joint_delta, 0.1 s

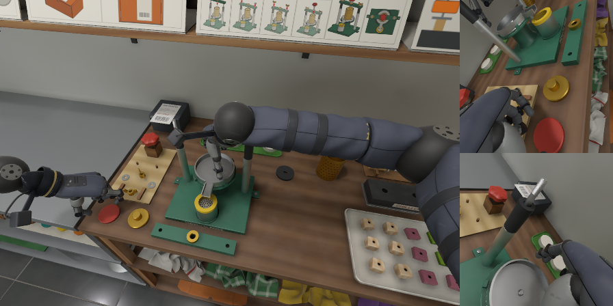R joints 83 12 -87 100 -130 76 -112, 513 96 134, -2 2 -100, 92 40 -1, 96, tips 15 -11 123, 23 105 124, 6 106 125, -10 40 68, -21 39 60. L joints 76 93 -101 112 113 -40 -55, 388 381 35, 0 1 -100, -57 82 1, 35, tips 15 -12 112, 15 -82 113, 6 -44 74, -10 -41 66, -21 -40 59. Torso joints 640. Base. Camera 129 9 571, 68 8 -73, 11 -99 0

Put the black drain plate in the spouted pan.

R517493513444533478446500t500503501i500498501m500497500r500500498l500500500 L500500500500500500500499t500500500i500500500m500500501r500500500l500500500 B500500500
